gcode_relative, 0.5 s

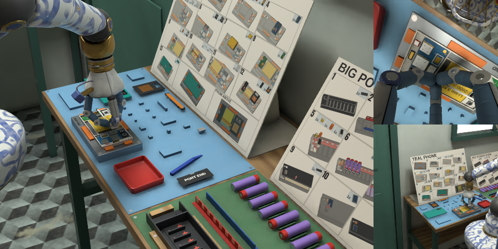R 379 -147 42, -1 -11 -99, 24 97 -11, 2, tips 0 -8 133, 8 4 133, -8 4 133. Base. Camera -206 -1054 717, 57 62 -53, 73 -68 0

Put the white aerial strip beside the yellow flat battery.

G91 G1 X-31.4 Y0.9 Z0.5 A-1.1 B0.3 C0.0 S0.0
